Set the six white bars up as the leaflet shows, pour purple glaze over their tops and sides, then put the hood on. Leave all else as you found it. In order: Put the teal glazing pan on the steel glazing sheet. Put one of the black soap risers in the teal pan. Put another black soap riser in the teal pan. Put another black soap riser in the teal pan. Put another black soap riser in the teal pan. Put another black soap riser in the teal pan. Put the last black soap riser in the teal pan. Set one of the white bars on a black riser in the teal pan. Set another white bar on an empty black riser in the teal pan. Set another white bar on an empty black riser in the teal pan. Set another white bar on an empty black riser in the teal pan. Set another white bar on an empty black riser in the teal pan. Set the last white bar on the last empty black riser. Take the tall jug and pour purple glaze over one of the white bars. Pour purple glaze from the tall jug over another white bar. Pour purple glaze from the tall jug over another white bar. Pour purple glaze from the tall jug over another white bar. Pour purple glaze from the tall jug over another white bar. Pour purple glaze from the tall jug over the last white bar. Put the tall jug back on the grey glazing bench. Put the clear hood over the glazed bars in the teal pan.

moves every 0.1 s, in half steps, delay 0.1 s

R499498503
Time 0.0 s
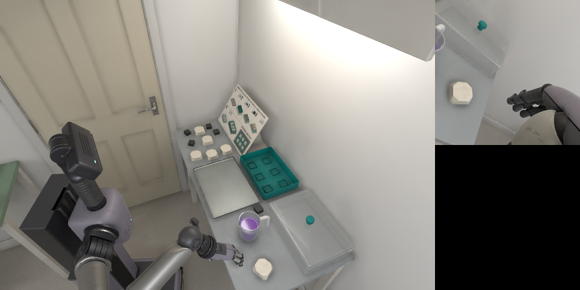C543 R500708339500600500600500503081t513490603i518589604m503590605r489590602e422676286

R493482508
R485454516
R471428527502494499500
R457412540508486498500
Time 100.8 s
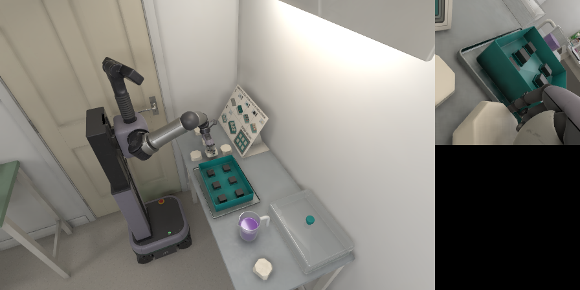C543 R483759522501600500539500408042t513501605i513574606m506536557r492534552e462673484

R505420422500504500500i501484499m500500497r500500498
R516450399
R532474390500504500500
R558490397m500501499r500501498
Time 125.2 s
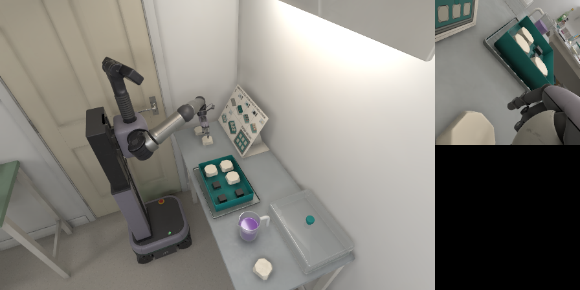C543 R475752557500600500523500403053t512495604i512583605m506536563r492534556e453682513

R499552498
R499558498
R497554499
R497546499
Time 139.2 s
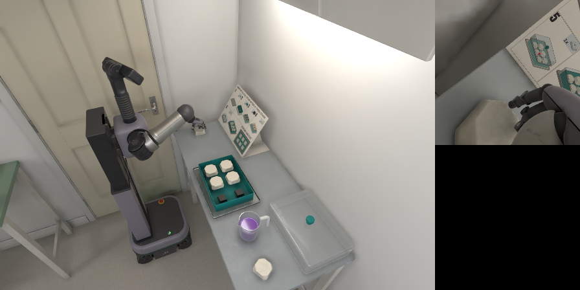C543 R461766582500600500594500534057t512492604i512587604m506536562r492534556e454681512

Ri500494500
Rt500504500i500496500
Rt500504500i500495500
Ri500499500
Rt500504501i500494501
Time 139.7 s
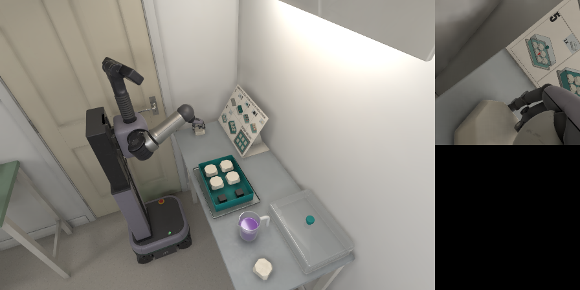C543 R461766582500600500594500534043t512501605i512577605m506536562r492534556e454681512

Rt501511501i501488501m500500498r500500498
Rt501518500i501481500m500500497
R497498499r500500497
R500476496500508500500m500500497
R503448492500516500500m500500497r500500498
R511420472500524500500r500500498
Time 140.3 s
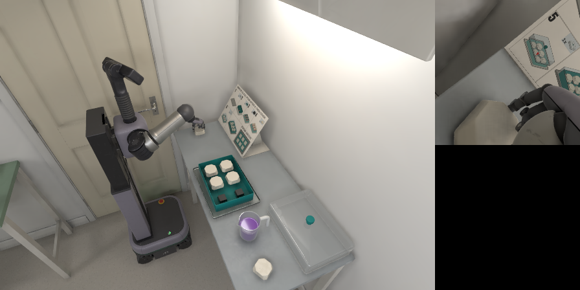C543 R461764582499600500595501532041t513502605i513576606m506536558r492534553e454680511

R519404451500530500500m500500497r500500498
R530408424500536500500
R540422402500538500500m500500497r500500498
R548446386499538498500
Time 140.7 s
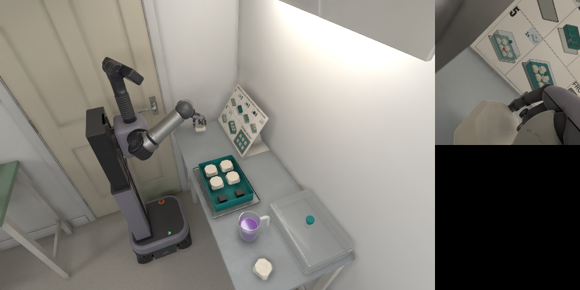C543 R464751575499600500598500518041t513502605i512576606m506536555r492534551e454672505

R553464378499540498500
R554480372498540501500m500501499r500501498
R554490370498540501500
R554496370498538501500
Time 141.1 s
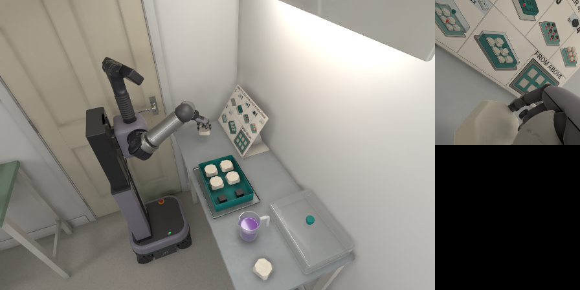C543 R474744554500600501600500493041t513502605i512576606m506537553r492534548e456665490

R554498370500538500500
R553498373500540500500r500501499
R553498373500540500500
R553498373498540501500
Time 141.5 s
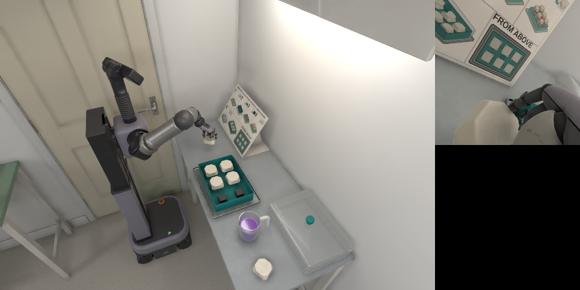C543 R483744532500600501596501471042t513502605i512576606m506537553r492535547e458663474

R554498372497538499500e495512405
R554498372499538498500
R554500370499538498500
R553500373500540500500
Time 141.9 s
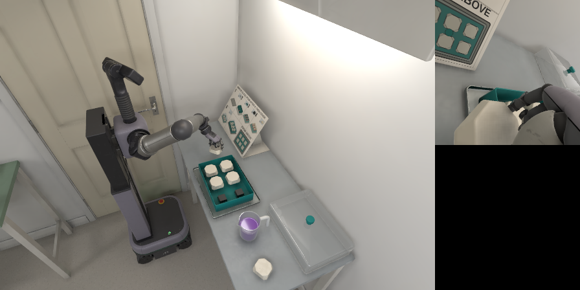C543 R492744511500600501587500451042t513502605i512576606m506537553r492536547e457665458

R553498373498540501500
R553498373498540501500
R553498373500538500500
R553498373500538500500
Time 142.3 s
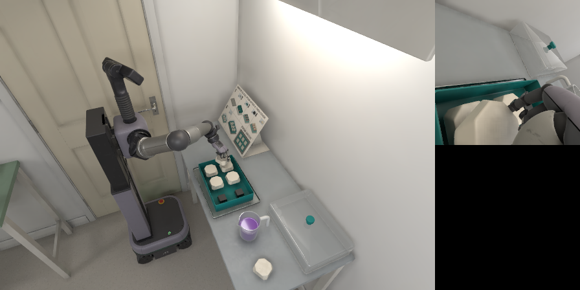C543 R502744490500600501574501432042t513502605i512576606m506537553r492536547e454668445

R553498373499538498500
R553502373497538499500
R554508375497540499500t499516499
R553520378498538501500
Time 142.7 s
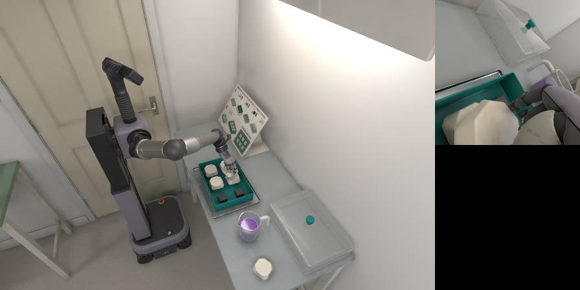C543 R511744469500600501557501418042t513502605i512576606m506537553r492536547e451672435

R550530381500538500500
R540544403499534498500
R527550432499528498500
R513542463499518498500t502517500
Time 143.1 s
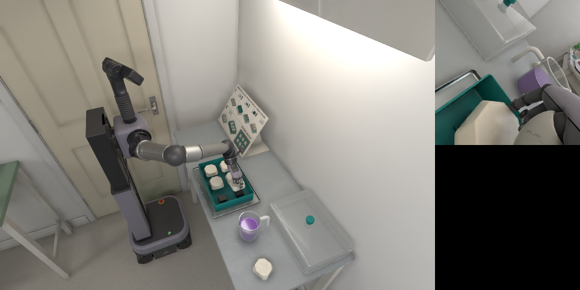C543 R518749452500600501541501409042t511502604i512576606m506537553r492536547e451677432

R506524484499510498500
hold
hold
hold
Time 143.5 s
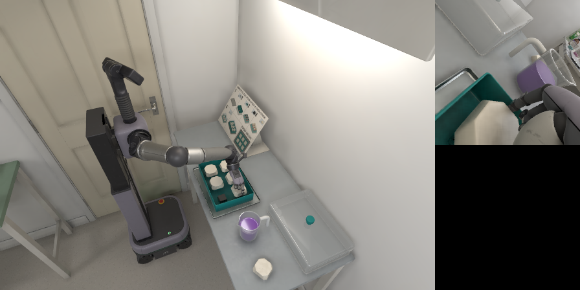C543 R521754447501600501533501406042t512502605i512576606m506537553r492536547e453679433

hold
hold
R497496504
hold
R497496504
R497496504
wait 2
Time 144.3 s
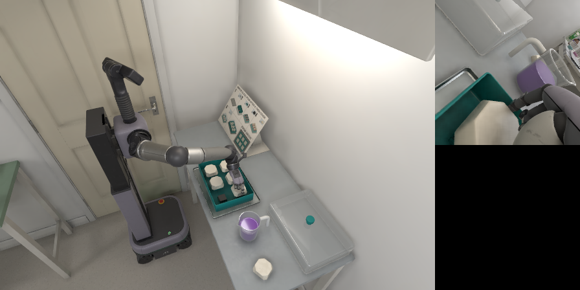C543 R520754447501600501533501406042t512502605i512576606m506537553r492536547e453679433

hold
R499498503
R502502504500498500500
R504506503
R503508501
R501510502
R499512503
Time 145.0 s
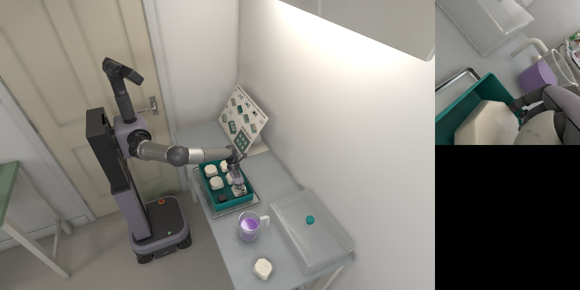C543 R521755447500600501534501406042t512502605i512576606m506537553r492536547e453679433

R499512503
R498510501
hold
hold
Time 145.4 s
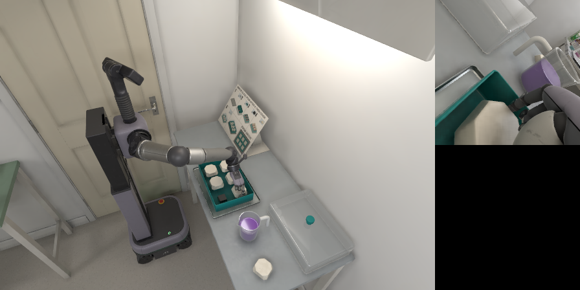C543 R521758448500600501534501406042t512502605i512576606m506537553r492536547e454680434

hold
Rt500508500i500491500
R498498501t499500500i500500501
Rt500499500i500502500
R498492501t500498500i500503500
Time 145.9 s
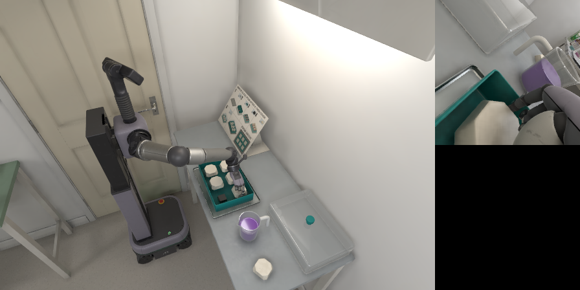C543 R521758447501600501534501406043t512501604i512576606m506537553r492536547e454680434

R498470501t500497500i500503500
R499442503t500497500e485488487
R499410503m500500501r500499501
R499388503i500501500m500499505r500499504
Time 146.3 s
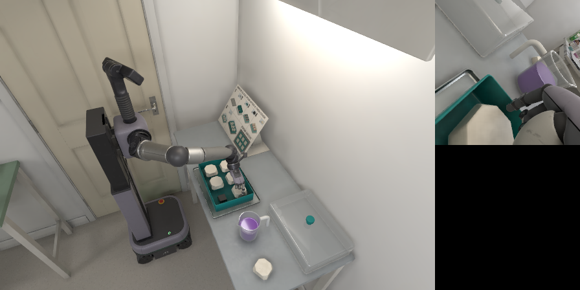C543 R521752448501600501534501406049t512498604i512580606m506537553r492536547e453679433

R498388501t501499500i500502499m500499506
R498404501m500499506r500499505
R496436502m500500505r500499505
hold
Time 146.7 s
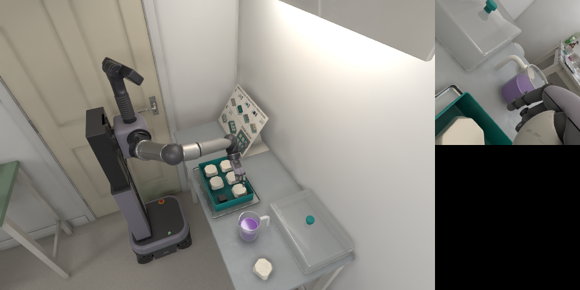C543 R521735448501600501534501406050t513497604i512582605m506536559r492534552e449674431

Rr500500503
hold
hold
B500499499
B499493495
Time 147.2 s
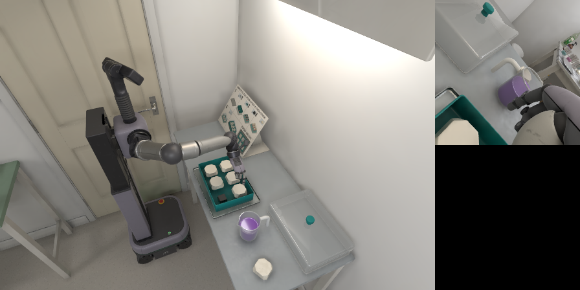C543 R521733448501600501534501406050t513496604i512582605m506536562r492534555e448673431

B497481487
R500500496 B495467477
B493455469
B491447463
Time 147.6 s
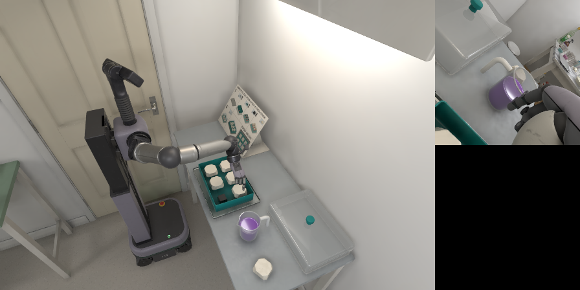C543 R521732439501600500532500405050t513496604i512582605m506536562r492534555e447673420

B490442460
B490441459
B490444460
B491450464
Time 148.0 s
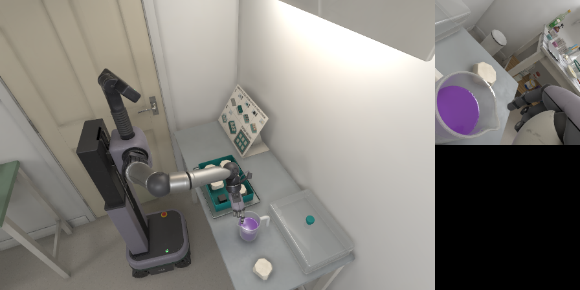C543 R516733391501600501519501402050t513496604i512582605m506536562r492534555e441673387

B493458470
B496469479
B498483488
hold
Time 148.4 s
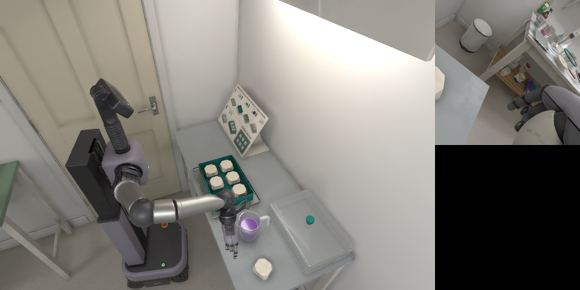C543 R508733361501600501510501401050t513496604i512582605m506536562r492534555e434673362

hold
hold
hold
hold
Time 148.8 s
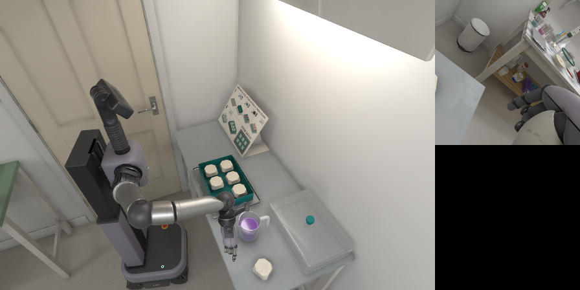C543 R507732359501600500509500400050t513496604i512582605m506536562r492534555e433673361

hold
hold
hold
hold
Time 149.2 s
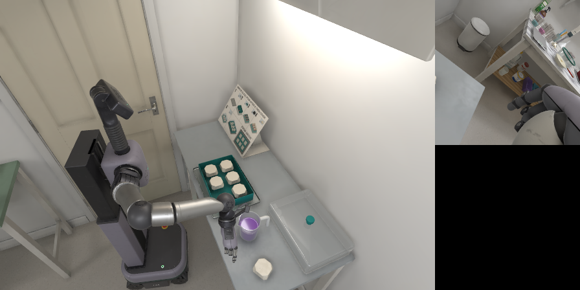C543 R507733358501600501509501400050t513496604i512582605m506536562r492534555e433673361

hold
R523500498501486497500t500496500i500504500
R550500494502472495500
R573502490503462492500
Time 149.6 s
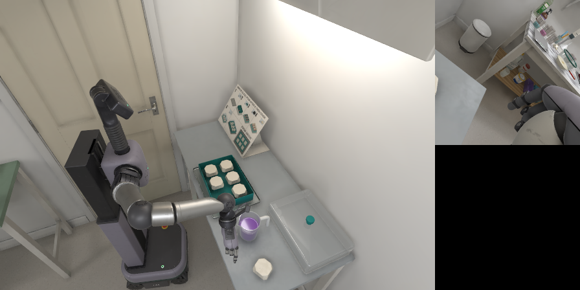C543 R508733358501600501510501401052t513496604i512583605m506536562r492534555e433673361

R581506488505456491500t500499500
R584512487504454489500
R584518487504452489500
R581526488504452489500
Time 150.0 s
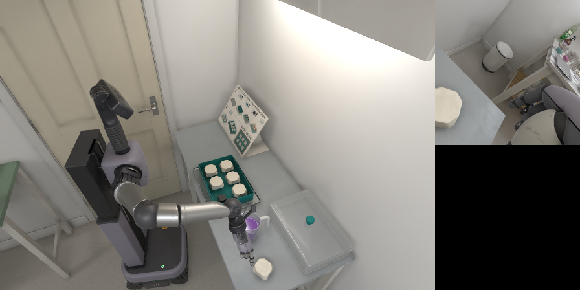C543 R521734356504600504533502406057t513492604i512586605m506536562r492534555e437676362

R577536490504452489500
R568550490503452488500
R557560490503452488500
R539568495504454489500
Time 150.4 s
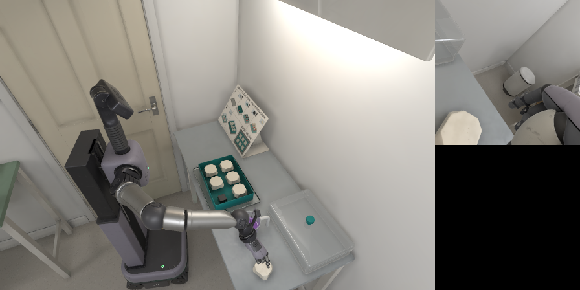C543 R534740354508599508557502418056t513492604i512586605m506536562r492534555e442681364

R525566497504460489500
R512548497503472492500
R504526500
hold
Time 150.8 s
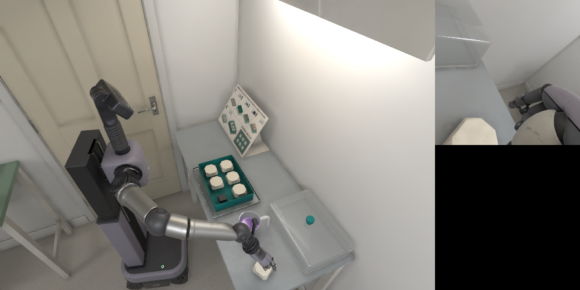C543 R540751353511599513575500434056t513492604i512586605m506536562r492534555e444688363

hold
hold
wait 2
R496516502
R496534502
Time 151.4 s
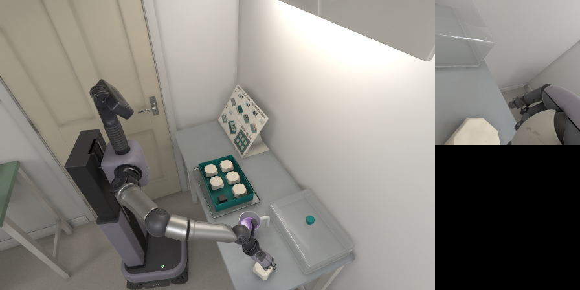C543 R540752353511598513576500435056t513492604i512586605m506536562r492534555e444689363

R496552502
R498556501500498500500
R498554501
R497546504
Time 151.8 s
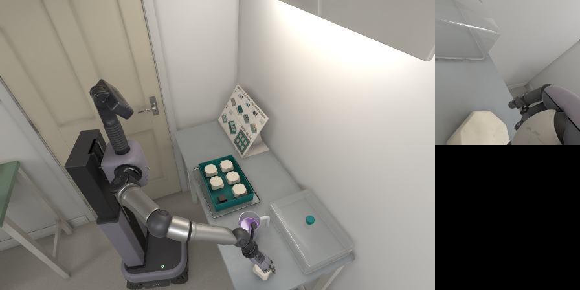C543 R540758353511598513576500435056t513492604i512586605m506536562r492534555e445691363

R497530504
hold
hold
hold
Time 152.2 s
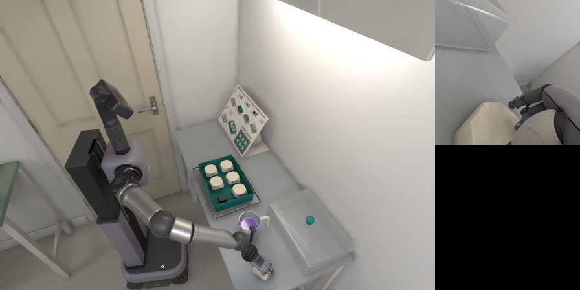C543 R540765353511599513577500436056t513492604i512586605m506536562r492534555e446694364

hold
Rt500505501i500494501
Rt500506501
Rt500505500i500494500
Rt500503500i500496500
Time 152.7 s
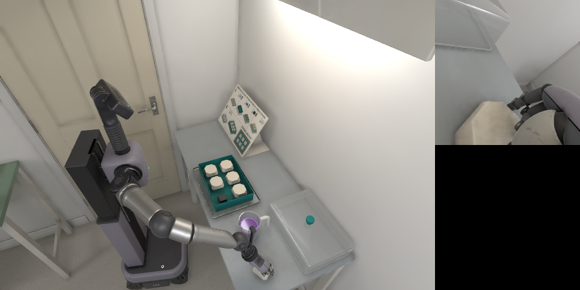C543 R540766353511599513577500436048t513498605i512580606m506536562r492534555e446694364

Rt500502500i500496500
Rt500503500i500495500
hold
Rt500503500i500501500
Rt500504501i501495501
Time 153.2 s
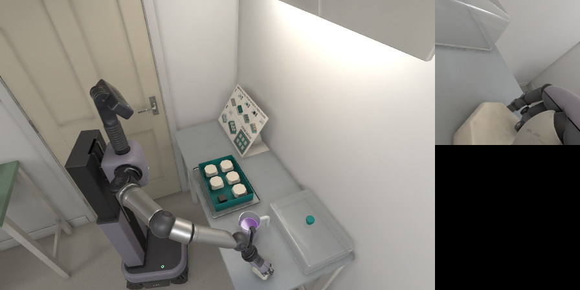C543 R540766353511598513577500436044t513500605i512577605m506536562r492534555e446694364

Rt500511501i501488501m500500498r500500497
R499492503t500517500i501481499m500500497
R499470503500504500500
R498438505500508500500m500500497r500500498
R493404512500512500500t501517500m500500497r500500498
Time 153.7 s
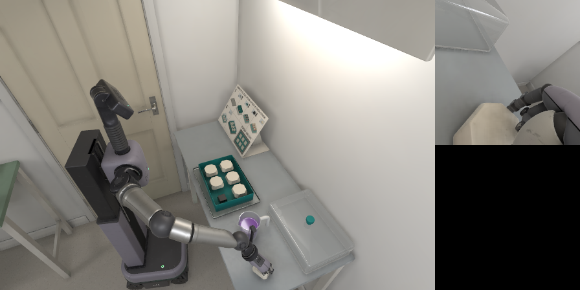C543 R540765353511599513576500435042t512501605i512574606m506536559r492534553e446693364

R485380525500514500500r500500498
R477374544500516500500m500500497r500500498
R468380564500516500500
R458398584500516500500m500500498r500500498
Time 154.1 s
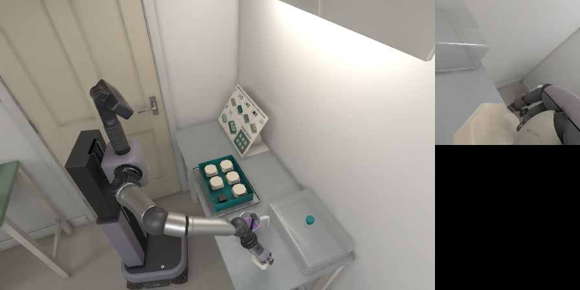C543 R538745357512598512570500429042t512501605i512574605m506536556r492534550e442685362

R451418601500516500500
R444442615500516500500m500501498r500501498
R439464624500516500500
R437480629498516501500
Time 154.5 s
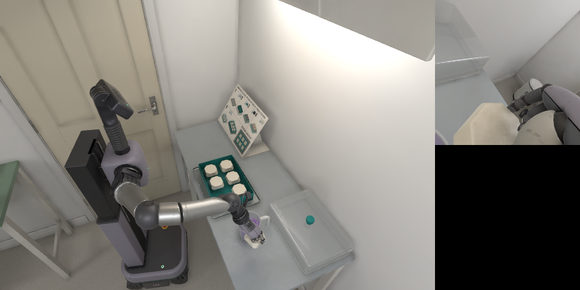C543 R531733371514598512565500424042t512501605i512574605m506537554r492534548e438676363

R437490629499518503500
R438496631501518502500r500501499
R436498632501516502500
R436498632500516500500
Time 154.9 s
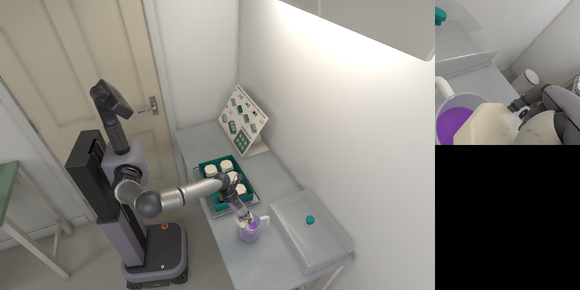C543 R520731394515598510556500417042t512501605i512574605m506537553r492536547e439670368

R436500630500516500500e530470563
R437506629500516500500e535476570
R439514628501516502500
R439530624501516502500
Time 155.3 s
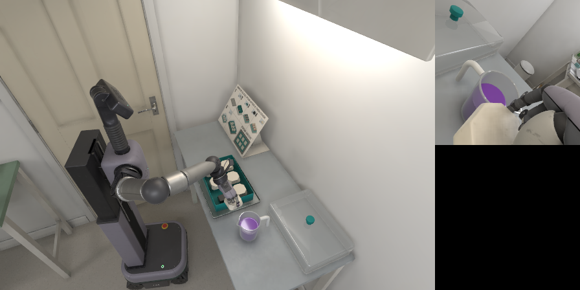C543 R510732416516598508548500412042t512501605i512574605m506537553r492536547e443664378

R443548618501516502500
R451572601500516500500
R460592583500516500500
R471594556500514500500
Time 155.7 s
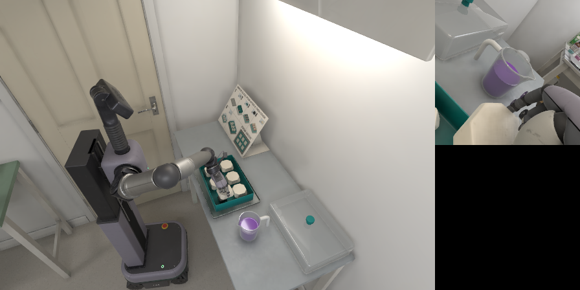C543 R501740434516598507539500408042t512501605i512574605m506537553r492536547e451663392

R482584533500512500500
R491556513
hold
hold
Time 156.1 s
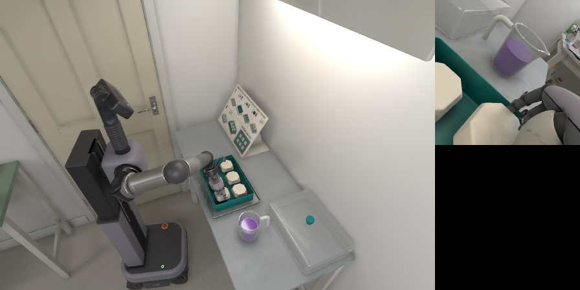C543 R499753439516598506533500406042t512501605i512574605m506537553r492536547e457669402

Rt502517500
hold
R499498503
R499500503
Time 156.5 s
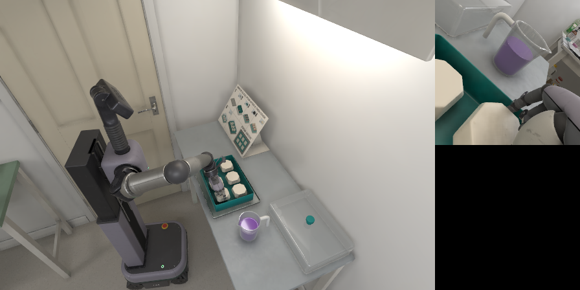C543 R498754439516598506533500406042t513501605i512574605m506537553r492536547e457670403

R500502500
R500506500
R499510498
R498512501
